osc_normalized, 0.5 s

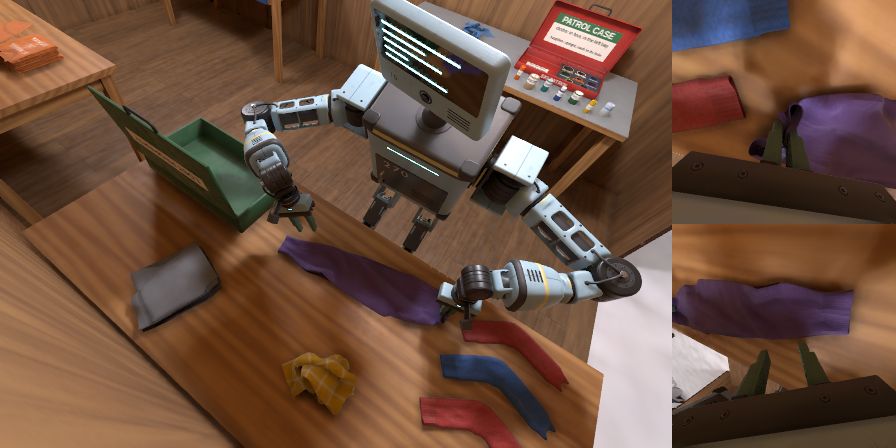R 422 -174 114, -14 43 -89, 34 -82 -45, 40. L 355 314 39, -1 1 -100, 22 -98 -1, 7. Base. Camera 890 158 941, -53 -26 -81, -58 81 11

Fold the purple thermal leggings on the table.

[0.100, -0.062, -0.065, -0.336, -0.041, -0.119, 0.27, 0.000, 0.000, 0.000, 0.000, 0.000, 0.000, 0.88, 0.000, 0.000, 0.000]
